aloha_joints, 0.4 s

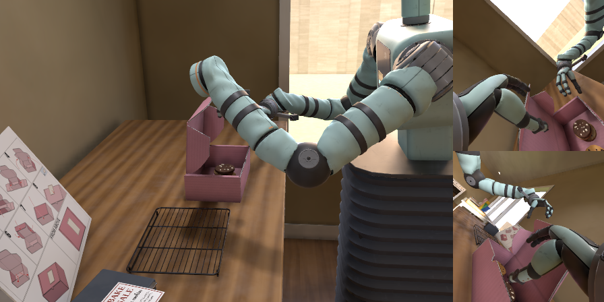R joints 15 34 -19 114 101 -41 -38, 449 -75 933, 33 67 -67, 36 57 74, 66, tips 13 0 105, 18 78 106, 3 79 105. L joints 52 33 -16 94 120 -87 -15, 511 58 1062, 7 -49 -87, -9 86 -49, 66, tips 13 0 105, 18 -79 105, 3 -78 106. Torso joints 255. Base. Camera 327 1194 1378, 14 -92 -37, -99 -14 -3
[0.908, 0.583, -0.272, 1.649, 2.098, -1.515, -0.254, 0.81, 0.013, 0.000, 0.105, 0.018, -0.079, 0.105, 0.003, -0.078, 0.106, 0.261, 0.585, -0.326, 1.982, 1.761, -0.712, -0.662, 0.81, 0.013, 0.000, 0.105, 0.018, 0.078, 0.106, 0.003, 0.079, 0.105, 0.255, 0.000, 0.000, 0.000]

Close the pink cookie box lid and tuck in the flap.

[0.783, 0.488, -0.033, 1.403, 2.311, -1.508, -0.630, 0.82, 0.013, 0.000, 0.104, 0.018, -0.079, 0.105, 0.003, -0.078, 0.106, 0.400, 0.744, -0.186, 1.758, 2.447, -1.198, -0.866, 0.82, 0.013, 0.000, 0.105, 0.018, 0.077, 0.106, 0.003, 0.079, 0.105, 0.255, 0.000, 0.000, 0.000]
